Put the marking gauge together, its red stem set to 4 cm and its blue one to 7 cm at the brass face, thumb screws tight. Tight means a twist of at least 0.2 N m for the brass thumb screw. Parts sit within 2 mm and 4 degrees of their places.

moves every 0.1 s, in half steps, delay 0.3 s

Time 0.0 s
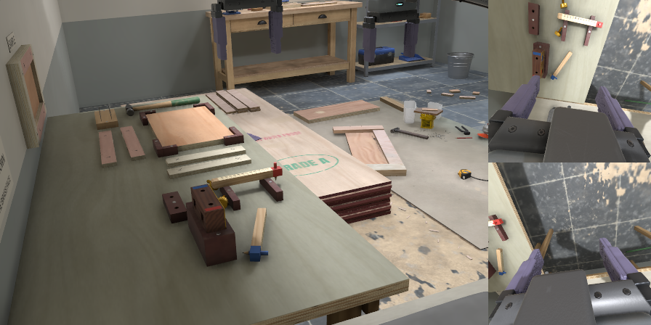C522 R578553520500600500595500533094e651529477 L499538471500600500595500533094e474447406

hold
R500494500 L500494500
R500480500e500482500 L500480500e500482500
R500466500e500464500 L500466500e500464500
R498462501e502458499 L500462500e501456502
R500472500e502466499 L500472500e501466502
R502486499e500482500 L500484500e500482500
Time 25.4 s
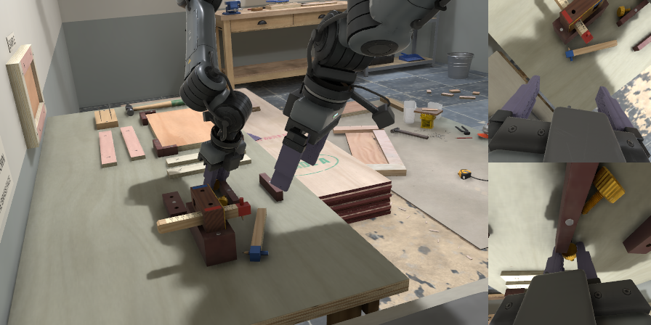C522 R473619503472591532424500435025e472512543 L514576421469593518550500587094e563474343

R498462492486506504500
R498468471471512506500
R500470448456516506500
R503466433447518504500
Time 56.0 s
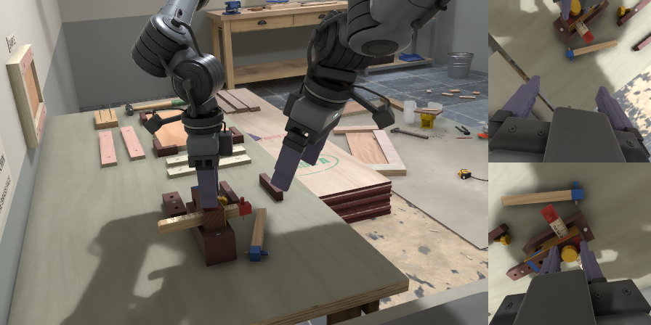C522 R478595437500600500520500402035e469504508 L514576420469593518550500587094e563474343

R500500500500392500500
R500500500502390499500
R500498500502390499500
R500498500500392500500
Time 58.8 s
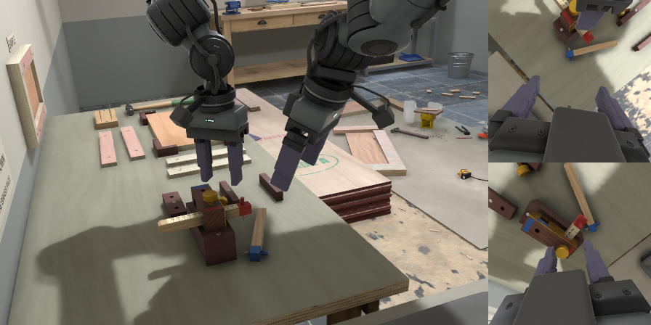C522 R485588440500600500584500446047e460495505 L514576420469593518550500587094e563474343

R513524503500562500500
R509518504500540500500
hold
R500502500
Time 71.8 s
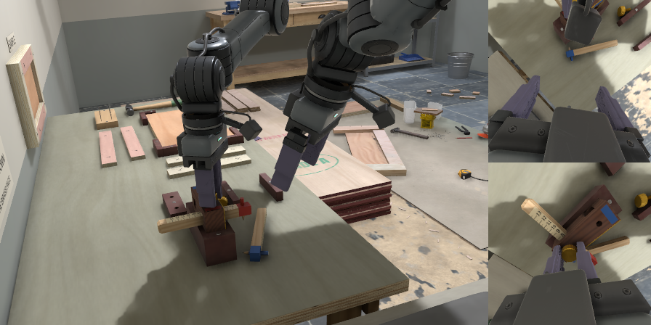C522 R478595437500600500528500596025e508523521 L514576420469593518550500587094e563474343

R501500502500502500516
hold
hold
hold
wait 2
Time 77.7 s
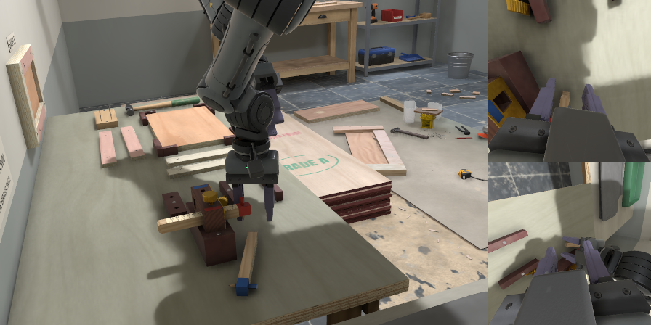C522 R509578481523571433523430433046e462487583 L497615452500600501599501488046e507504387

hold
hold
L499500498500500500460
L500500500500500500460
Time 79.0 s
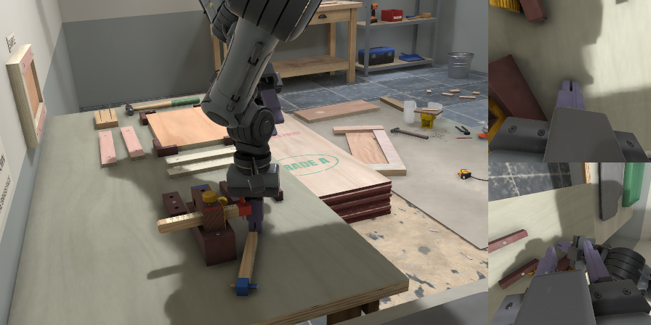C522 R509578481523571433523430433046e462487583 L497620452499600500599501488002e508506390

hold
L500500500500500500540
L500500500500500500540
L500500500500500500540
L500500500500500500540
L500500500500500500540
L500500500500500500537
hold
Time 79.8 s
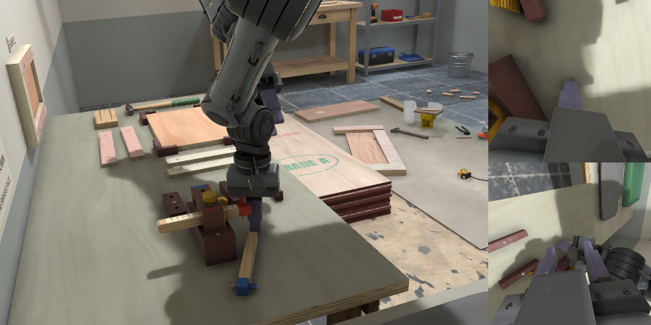C522 R509578481523571433523430433046e462487583 L497620452499600500599501488002e508506390

hold
hold
hold
hold
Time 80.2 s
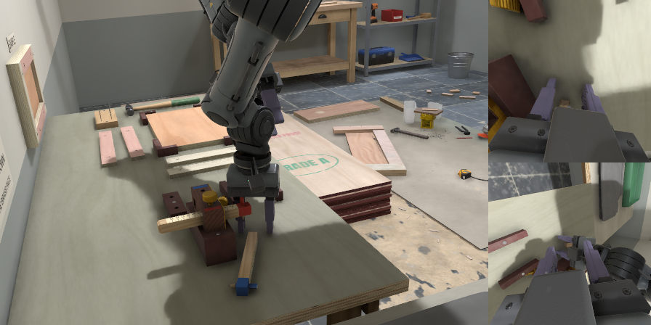C522 R509578481523571433523430433046e462487583 L497620452499600500599501488046e508506390

hold
L500482500
L500464500
L500462500
L501468502502500499500
L502482501
hold
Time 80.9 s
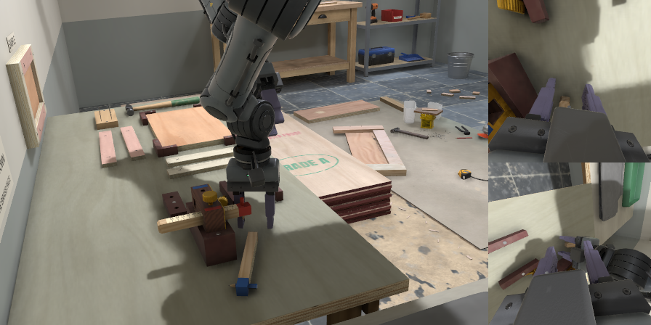C522 R509578481523571433523430433046e462487583 L497616452499600500599501488046e508505388

hold
hold
hold
L498516501e493500512
L496532501
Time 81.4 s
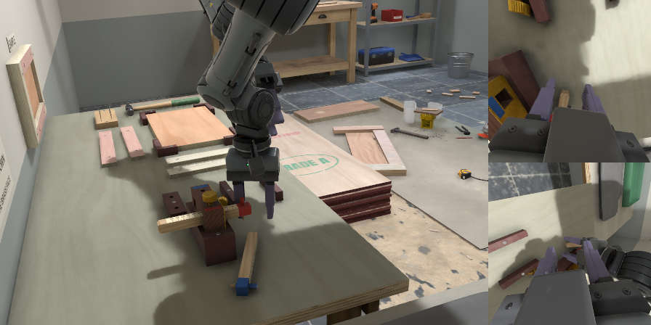C522 R509578481523571433523430433046e462487583 L497612452499600501599501488046e508504386

L498536501
L502532499
L500520500
hold
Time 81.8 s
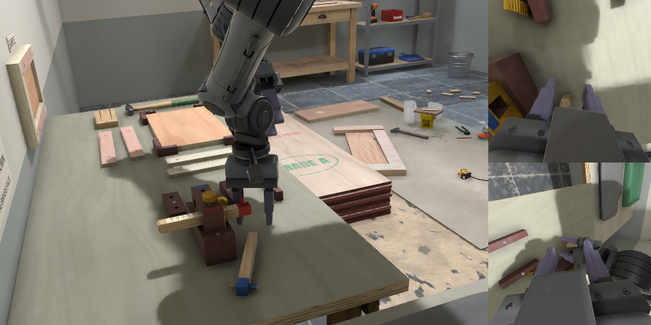C522 R509578481523571433523430433046e462487583 L497617452500600501599501488046e507505389

L500500500
L502500499498500501460
L500500500498500501460
L500500500500500500460
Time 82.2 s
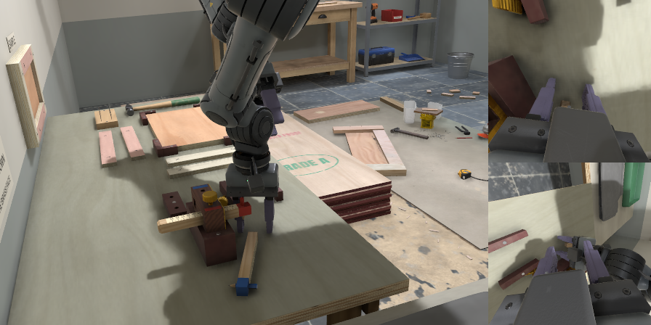C522 R509578481523571433523430433046e462487583 L497620452499600501599501488046e508505390

L499500498500500500460
L499500498500500500471
hold
hold
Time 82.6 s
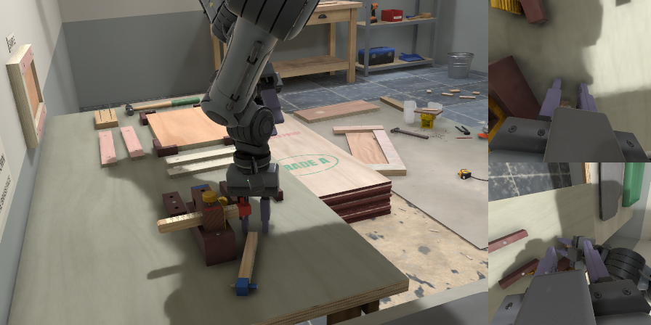C522 R509578481523571433523430433046e462487583 L497620452499600500599501488015e508506390

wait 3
L500500500500500500540
L500500500500500500540
L500500500500500500540
L500500500500500500540
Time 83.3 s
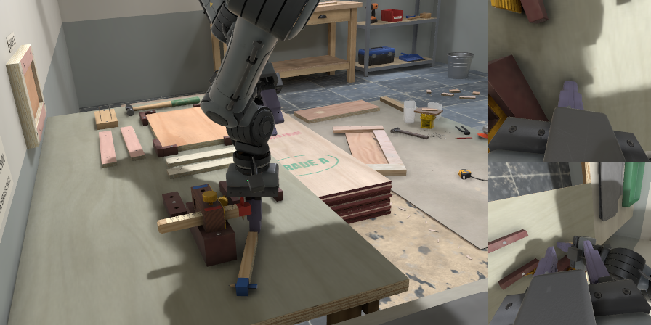C522 R509578481523571433523430433046e462487583 L497620452499600500599501488000e508505390

L500500500500500500534
hold
hold
hold
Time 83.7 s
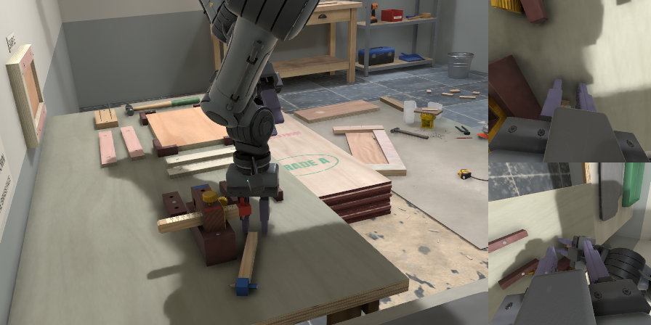C522 R509578481523571433523430433046e462487583 L497620452499600500599501488041e508505390

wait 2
L500482500
L500464500
L500462500
L502470501
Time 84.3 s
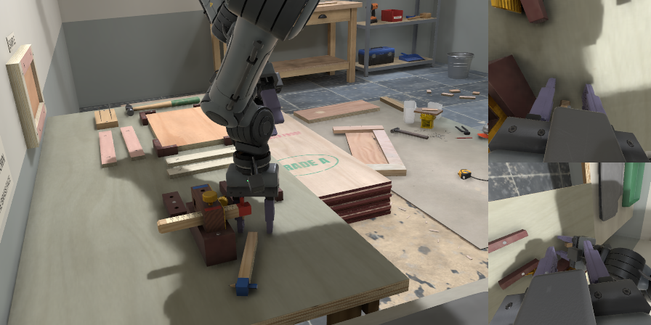C522 R509578481523571433523430433046e462487583 L497618452499600501599501488046e508505389

L502482501
hold
hold
hold
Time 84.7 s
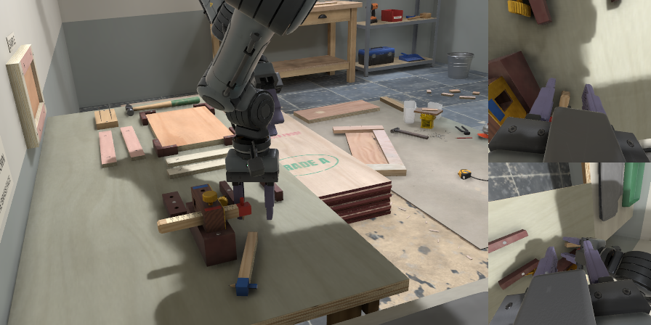C522 R509578481523571433523430433046e462487583 L497612452499600501599501488046e507503386

L500516500502500499500
L500534500
L500538500
L500534500
L500520500
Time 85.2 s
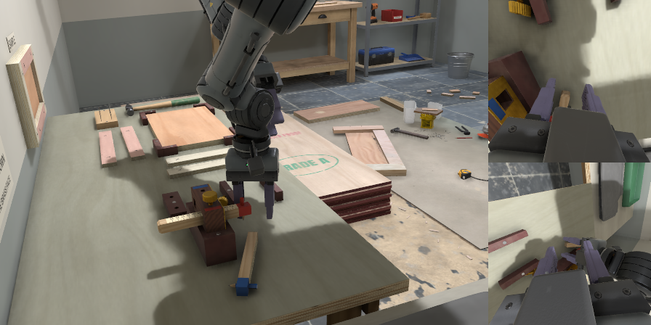C522 R509578481523571433523430433046e462487583 L497614452500600501599501488046e508504387

hold
hold
L499500498500500500460
L500500500500500500460
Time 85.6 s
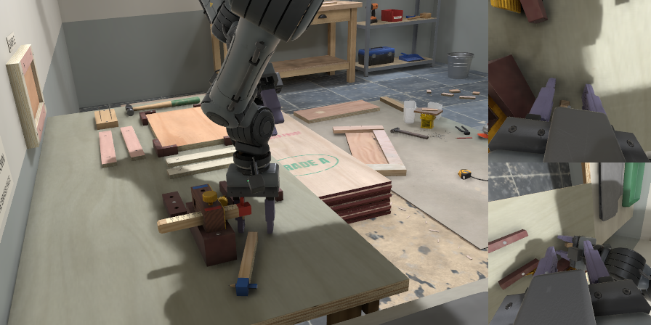C522 R509578481523571433523430433046e462487583 L497620452500600501599501488046e509506390

L500500500500500500460
hold
L500500500500500500460
hold
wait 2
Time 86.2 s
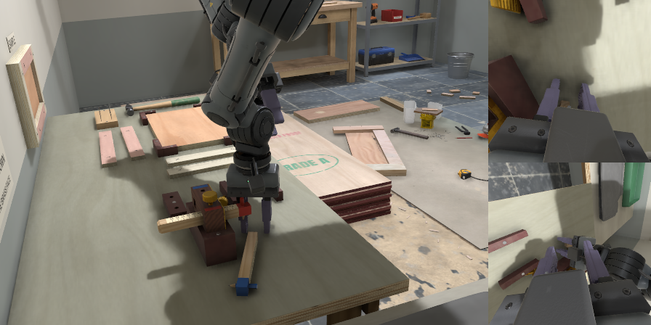C522 R509578481523571433523430433046e462487583 L497620452500600501599501488019e509506389

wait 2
L500500500500500500540
L500500500500500500540
L500500500500500500540
L500500500500500500540
L500500500500500500540
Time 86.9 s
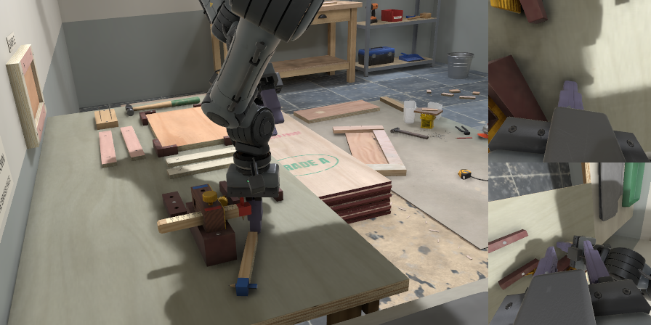C522 R509578481523571433523430433046e462487583 L497620452500600501599501488000e509506389

L500500500500500500530
hold
hold
hold
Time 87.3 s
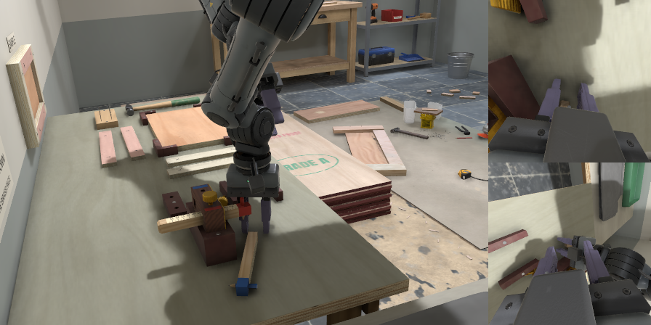C522 R509578481523571433523430433046e462487583 L497620452500600501599501488045e509506389

hold
L500482500
L500464500e490486486
L499462498
L500468500
L502482501
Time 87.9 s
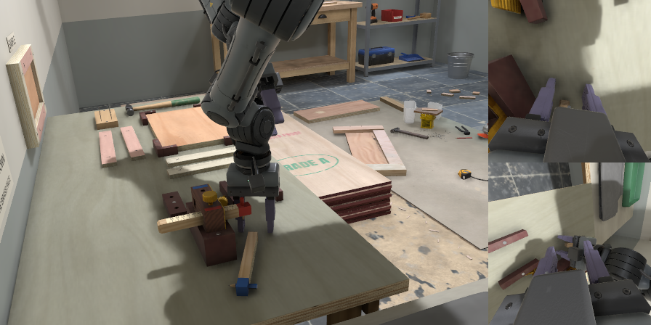C522 R509578481523571433523430433046e462487583 L497617452500600501599501488046e508504388

L500494500
hold
hold
L498518501498500501500
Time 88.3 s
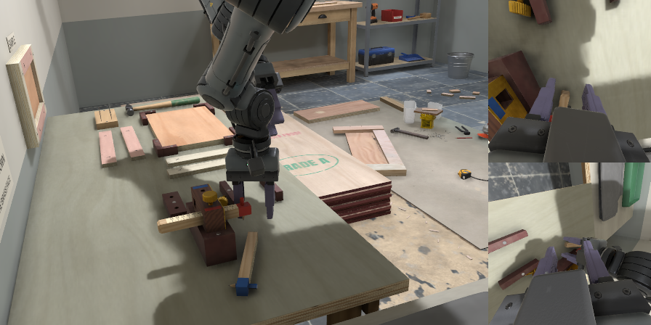C522 R509578481523571433523430433046e462487583 L497612452499600501599501488046e507503386

L498534501
L501536502
L500532500
L500520500500502500500
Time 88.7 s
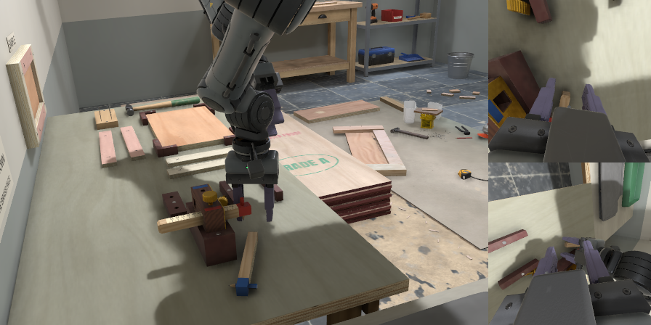C522 R509578481523571433523430433046e462487583 L497616452499600500599501488046e508504388

hold
hold
L500500500500500500460
L500500500500500500460
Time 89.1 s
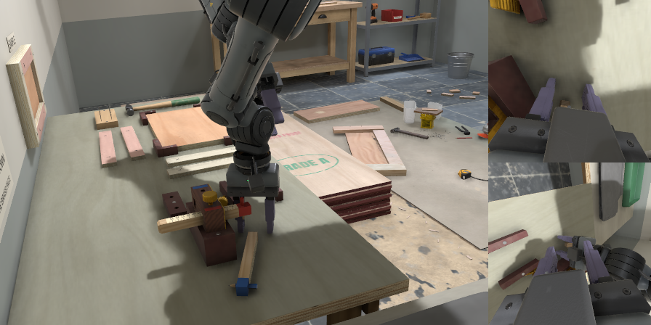C522 R509578481523571433523430433046e462487583 L497620452499600500599501487046e508506390

L500500500500500500460
hold
hold
L500500500500500500468
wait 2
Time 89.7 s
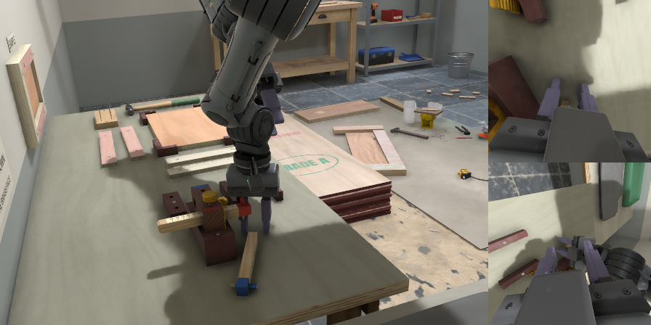C522 R509578481523571433523430433046e462487583 L497620452499600500599501487018e508506390

hold
hold
hold
hold
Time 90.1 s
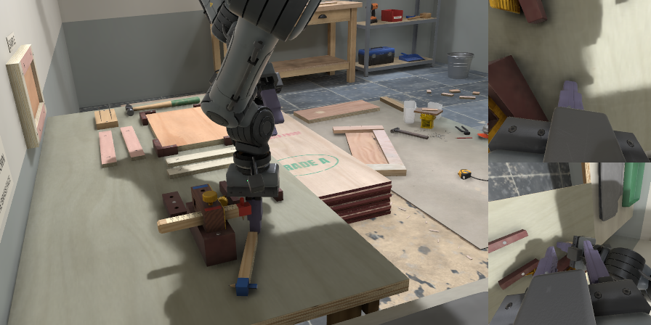C522 R509578481523571433523430433046e462487583 L497620452499600500599501487000e508506390

L500500500500500500540
L500500500500500500540
L500500500500500500540
L500500500500500500540
L500500500500500500540
L500500500500500500533
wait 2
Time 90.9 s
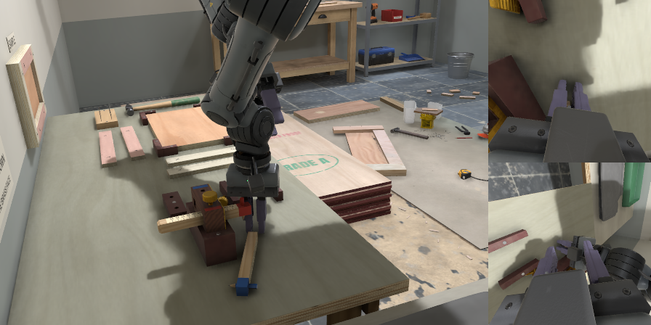C522 R509578481523571433523430433046e462487583 L497620452499600500599501487028e508506390

hold
hold
R518500505 L499464498500514500500
R537500513 L499428496502532499500
R539500512e528514517 L497416488504558501500e460446459
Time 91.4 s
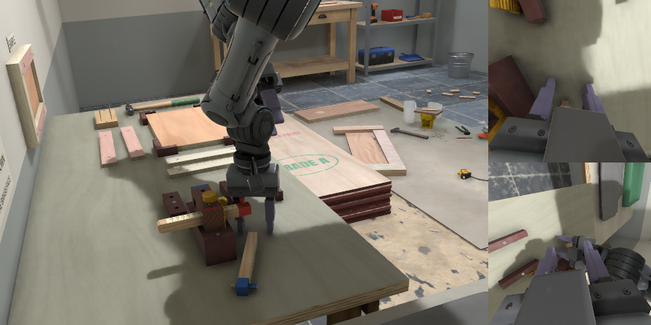C522 R509578481523571433523430433046e462487583 L497620452499600500599501487046e508506390

R532500510e531514523 L499418482506582500500e451432457
R519500507e521508515 L497430474507592502500e457428458
L497446468507594502500e467430461
L497462466507594504500e474436466
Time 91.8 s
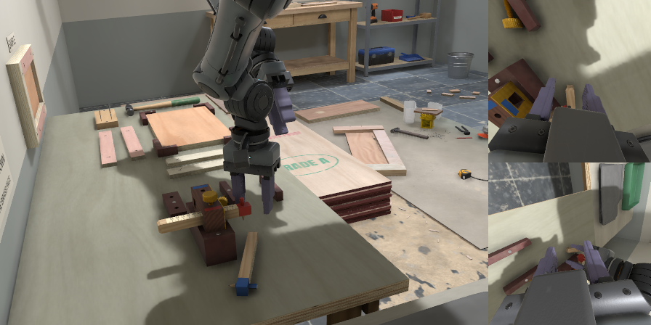C522 R517578483523571433523430433046e467490586 L497603450499600504585502448046e500495382

L495472466510594506500e495452458
L496482464510594508500e518472454
L496488462509592510500e523474454
L494494462509592512500e528480457
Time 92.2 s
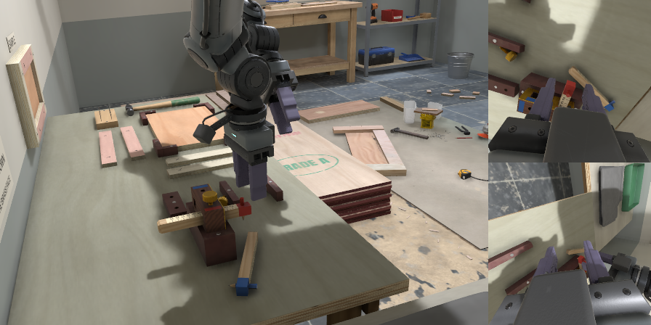C522 R517578484523571433523430433046e468490587 L496594443501600510529509405046e496481373

L493502460509594512500e538492457
L495510458508594514500e534492464
L495518458509594516500e529492471
L492526456511594518500e523492477
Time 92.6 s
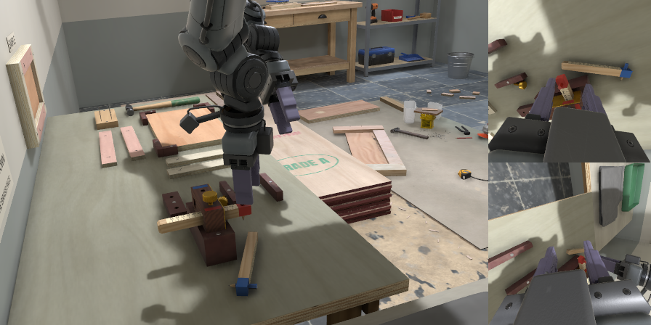C522 R518578484523571433523430433046e468490587 L495592434502599516460515410046e502477363

L494536456511592518500e534508478
L494548454510590520500e532518487
L497560457510584520500
L495560466507566517500
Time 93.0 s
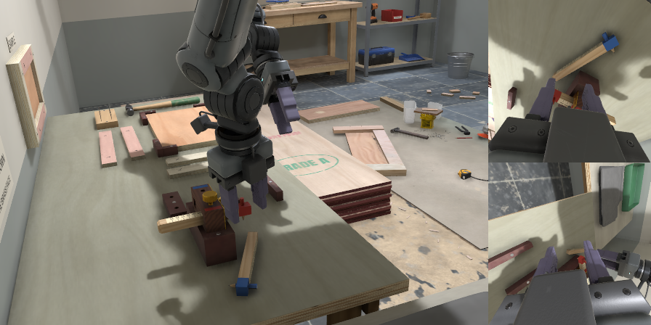C522 R518578483523571433523430433046e468490587 L493598424502598522409511459046e509477358

L496550476505544511500
L499530488504524505500
hold
L499500498
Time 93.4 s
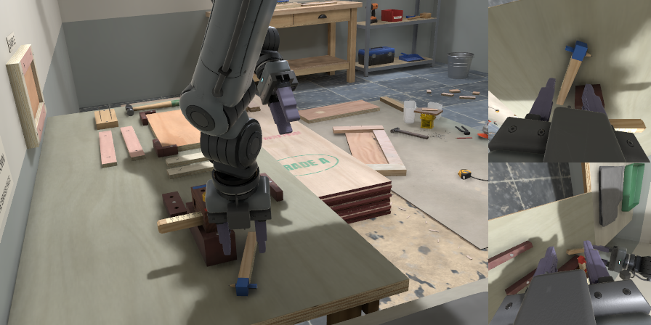C522 R518578484523571433523430433046e468490587 L492610417503596526400501509046e509481360

hold
L501502502
L502514506
L503528510498498499500
L503534510
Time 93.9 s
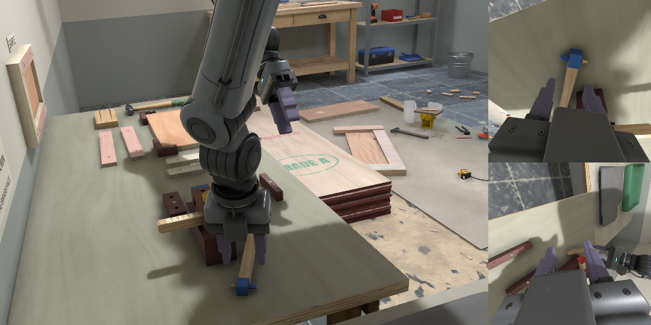C522 R518578484523571433523430433046e468490587 L492612416503596527401500512046e509481361

L500532508
L501520504
hold
hold
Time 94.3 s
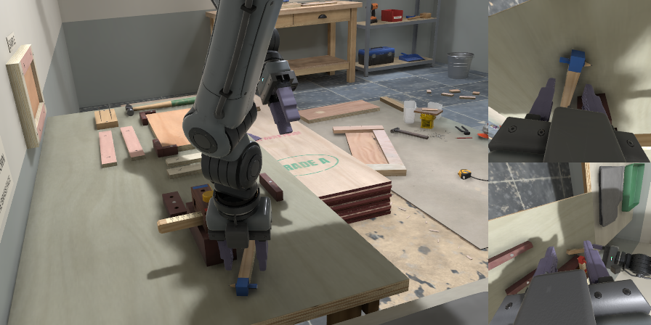C522 R518578484523571433523430433046e468490587 L493618418504597526401501511046e508487365

L500500500500500500460
L500500500500500500460
L500500500500500500460
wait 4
L500500500500500500465
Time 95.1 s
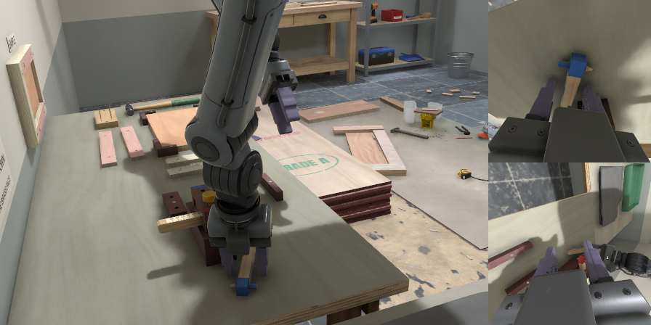C522 R518578484523571433523430433046e468490587 L493619418504597526401501511046e508487366

hold
hold
hold
hold
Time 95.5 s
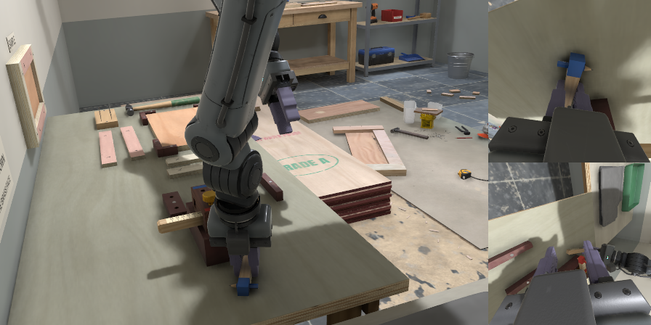C522 R518578484523571433523430433046e468490587 L493619418504597526401501511017e508487366

L500470500
L500438500
L498428499
L500430500
L501430502
L501430502
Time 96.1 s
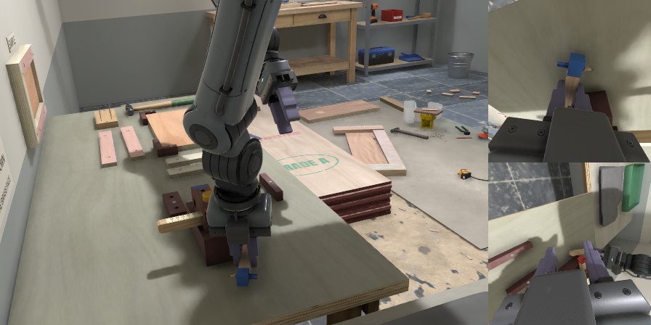C522 R518578483523571433523430433046e468490587 L493611418503597525401500511017e508480360

L499438502506498498500
L497446505508488498500
L503462518512464499500
L506478529516438500500e573522470
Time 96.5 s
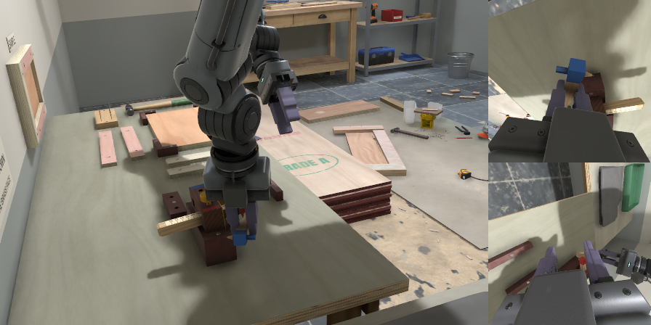C522 R518578484523571433523430433046e468490587 L493596418504597524401501511018e509471354

L512490544522422498500
L517494554526414495500
L519496563531414494500
L524500566535416491500
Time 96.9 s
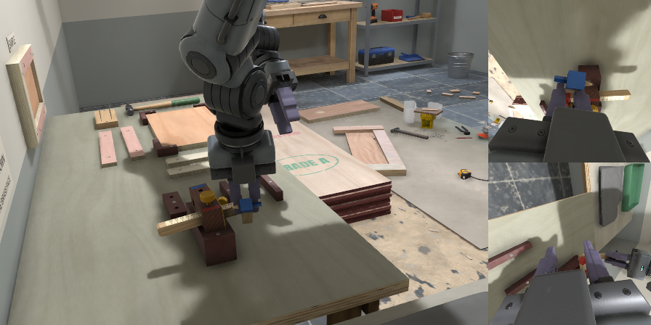C522 R518578483523571433523430433046e468490587 L495589422497595530402503479017e521473349

L528500565536418488500
R501502496 L530500566538420486500
R510508468 L529500567541424483500
R521518438 L534506565542426480500e546550525
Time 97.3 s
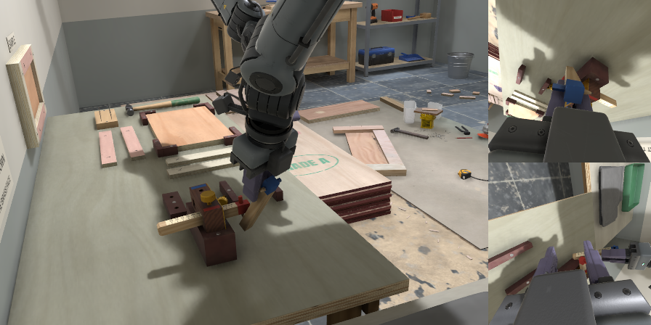C522 R518578483523571433523430433046e468490587 L500589434480588542435520427017e535482348

R524524429 L536506563542430480500
R522528442 L536504563542438480500
R515530457 L531502554536450482500
R511530466 L524500541529464486500
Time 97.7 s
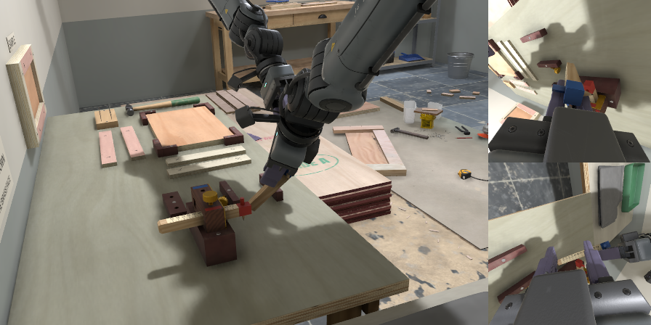C522 R521581474523571433523429433046e468498577 L506589449464577552488552415017e546492353

R509530471 L510500522517480493500
R508528475 L505500509
R503516481
R501510487500500500500
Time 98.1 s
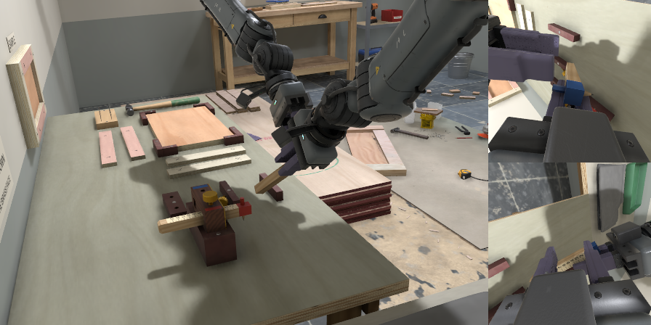C522 R524588465523571434523430433046e471505568 L512590460454568557522571433017e553499358

hold
R500508492
R500506492
R496498501
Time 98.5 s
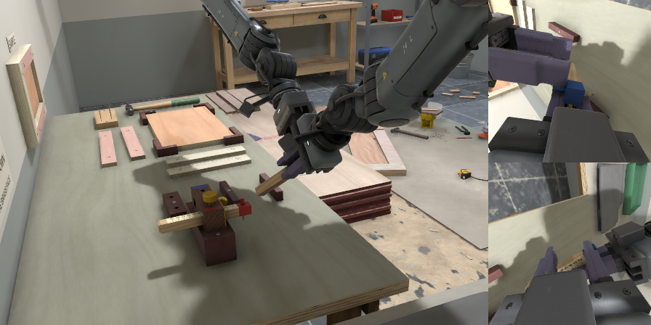C522 R525590463523570432523428434046e472506568 L513591458453569556522570432017e553499358

R493486512
R491480519 L499492513501500498500
R489476522502502499500e484478519
R483474523503506495500e486474525
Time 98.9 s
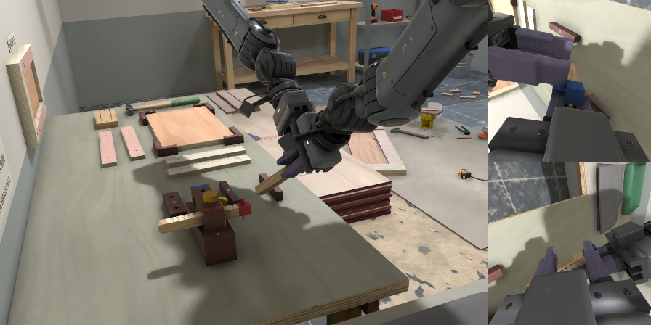C522 R525589464523570432523428434046e471505569 L512590459453568556523571433017e553499359

R476478525507516486500
R471488524512534468500
R470500519516550452500
R468510511518558445500
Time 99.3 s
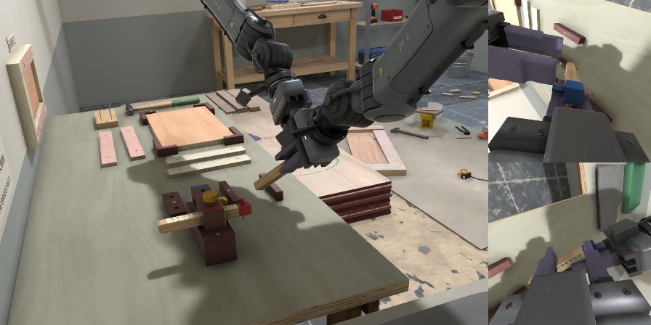C522 R522584469523571433518429432046e469500575 L512590460454568557524571433017e553499359

R469516506520562445500
R473518499518560445500
R478522494515554450500e510510497
R486526487513540463500
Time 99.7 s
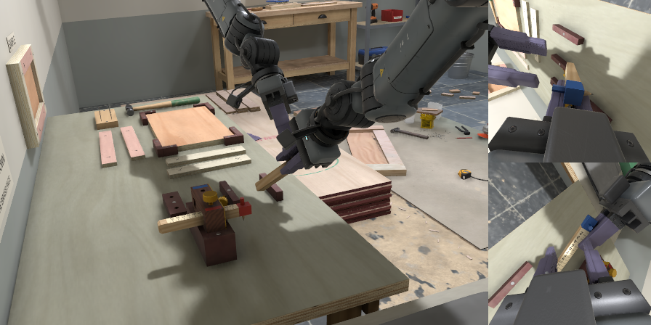C522 R515584472523571433467441426046e472498580 L512590460454568557523571433017e553499359

R493528483508526475500
R499516488503514489500
R499504496501504498500
hold
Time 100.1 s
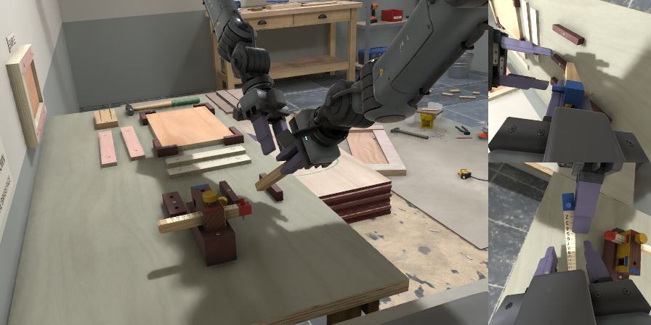C522 R511590471522571433427467441046e474501578 L512590460454568557523571433017e553499359

hold
R505510488501498498500
R509522479503498495500
R510524475
